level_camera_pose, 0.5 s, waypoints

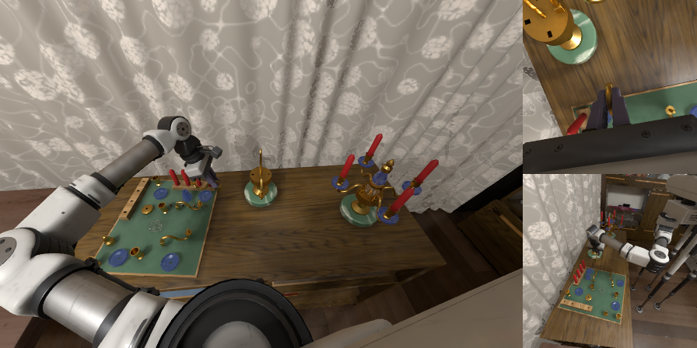R -160 498 428, 31 95 -2, -4 -1 -100, 8. Base. Camera 1443, 0 73 68, 100 0 0
R460624357531595498496499400008 B500500500

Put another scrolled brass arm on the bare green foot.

R485619374527596500501500400000
